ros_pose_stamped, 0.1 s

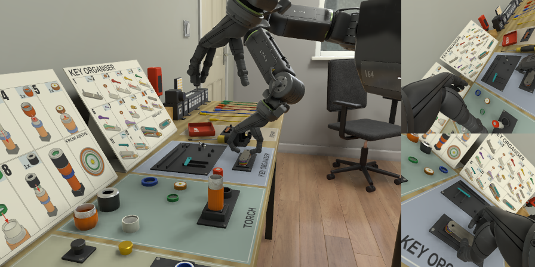R 441 -84 23, 2 5 -100, 90 -44 0, 14, tips 14 21 91, 14 58 92, 6 37 62, -8 34 55, -18 33 49. L 541 93 242, 0 0 -100, -72 70 0, 81, tips 13 10 103, 18 -89 104, 3 -90 105, -11 -90 102, -24 -88 86. Base. Camera 661 693 307, -12 -95 -27, -99 13 -1
right_pose: {position: {x: 0.4413, y: -0.0844, z: 0.0234}, orientation: {x: -0.849, y: -0.528, z: -0.022, w: 0.015}}
right_gripper: {position: 0.0139}
right_thumb: {thumb_x: 0.0144, thumb_y: 0.0207, thumb_z: 0.0907}
right_index: {index_x: 0.0141, index_y: 0.0579, index_z: 0.0917}
right_middle: {middle_x: 0.0056, middle_y: 0.0365, middle_z: 0.0623}
right_ring: {ring_x: -0.0084, ring_y: 0.0336, ring_z: 0.0552}
right_little: {little_x: -0.0182, little_y: 0.0333, little_z: 0.0492}
left_pose: {position: {x: 0.5407, y: 0.0930, z: 0.2420}, orientation: {x: 0.390, y: -0.921, z: -0.001, w: 0.001}}
left_gripper: {position: 0.0806}
left_thumb: {thumb_x: 0.0126, thumb_y: 0.0104, thumb_z: 0.1033}
left_index: {index_x: 0.0177, index_y: -0.0891, index_z: 0.1042}
left_middle: {middle_x: 0.0034, middle_y: -0.0896, middle_z: 0.1052}
left_ring: {ring_x: -0.0105, ring_y: -0.0901, ring_z: 0.1021}
left_little: {little_x: -0.0237, little_y: -0.0879, little_z: 0.0857}
base: {forward: 0.0000, left: 0.0000, turn_left: 0.000}

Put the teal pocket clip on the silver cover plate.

right_pose: {position: {x: 0.4612, y: -0.0853, z: 0.0376}, orientation: {x: -0.843, y: -0.538, z: -0.020, w: 0.015}}
right_gripper: {position: 0.0141}
right_thumb: {thumb_x: 0.0145, thumb_y: 0.0208, thumb_z: 0.0907}
right_index: {index_x: 0.0139, index_y: 0.0580, index_z: 0.0917}
right_middle: {middle_x: 0.0056, middle_y: 0.0366, middle_z: 0.0624}
right_ring: {ring_x: -0.0084, ring_y: 0.0336, ring_z: 0.0549}
right_little: {little_x: -0.0179, little_y: 0.0333, little_z: 0.0487}
left_pose: {position: {x: 0.5403, y: 0.0930, z: 0.2420}, orientation: {x: 0.390, y: -0.921, z: -0.001, w: 0.001}}
